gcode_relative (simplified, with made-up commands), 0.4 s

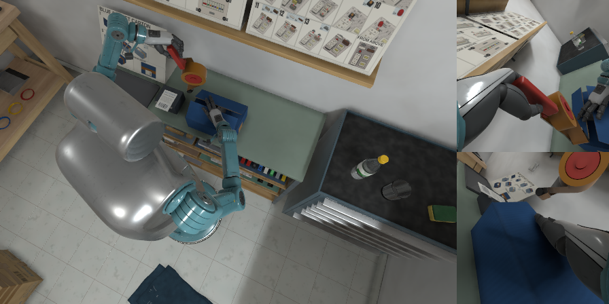R 418 99 940, 20 36 -91, 43 80 41, 30, tips 55 104 74, 27 145 95, 4 153 102. L 401 259 1285, 28 -24 -93, -74 57 -37, 14, tips 15 -31 124, 23 -61 126, 3 -59 124. Base. Camera 45 -369 2072, 24 24 -94, 69 -73 -1

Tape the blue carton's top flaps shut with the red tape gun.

T1 G91 G1 X-12.0 Y-5.1 Z-39.1
T1 M100 (index) -0.1 1.2 -0.8
T2 G91 G1 X-5.3 Y-71.0 Z-11.4 A-3.8 B-5.8 C-18.2 S0.0
